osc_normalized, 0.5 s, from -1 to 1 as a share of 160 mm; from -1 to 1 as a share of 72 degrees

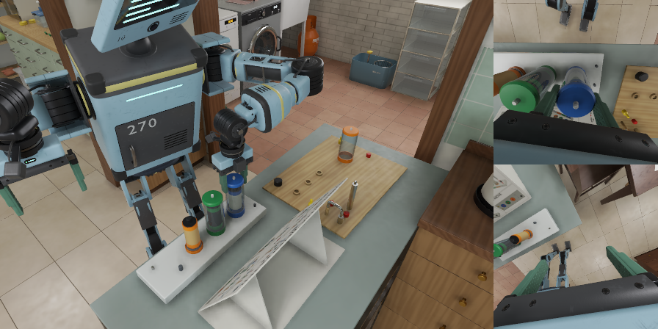R 391 -331 1184, 0 0 -100, 0 -100 0, 110. L 380 108 978, 0 0 -100, -4 100 0, 59. Base. Camera 1023 -263 1650, -65 42 -63, 56 83 -2

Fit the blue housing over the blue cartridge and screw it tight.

[0.000, 0.000, 0.000, 0.000, 0.000, 0.000, -1.00, 0.000, -0.002, -0.002, -0.006, 0.000, -0.795, 0.15, 0.000, 0.000, 0.000]
